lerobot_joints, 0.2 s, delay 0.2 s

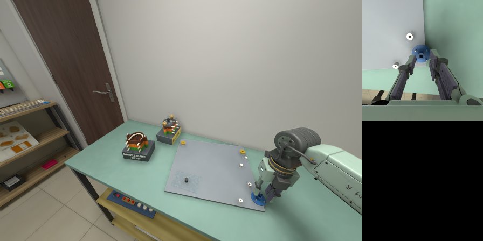R joints 88 103 -77 123 -72 93 31, 579 -156 856, 0 0 -100, 12 -99 0, 32. Torso joints 561. Base. Camera 239 34 1314, 79 32 -52, 37 -93 0
{"j1.pos": 87.9, "j2.pos": 103.2, "j3.pos": -76.9, "j4.pos": 123.3, "j5.pos": -72.0, "j6.pos": 93.3, "j7.pos": 30.6, "grip.pos": 26, "t1.pos": 560.9, "forward.pos": 0.0, "left.pos": 0.0, "turn_left.pos": 0.0}

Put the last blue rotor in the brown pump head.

{"j1.pos": 87.9, "j2.pos": 102.5, "j3.pos": -78.5, "j4.pos": 124.1, "j5.pos": -73.6, "j6.pos": 92.2, "j7.pos": 31.4, "grip.pos": 26, "t1.pos": 560.9, "forward.pos": 0.0, "left.pos": 0.0, "turn_left.pos": 0.0}
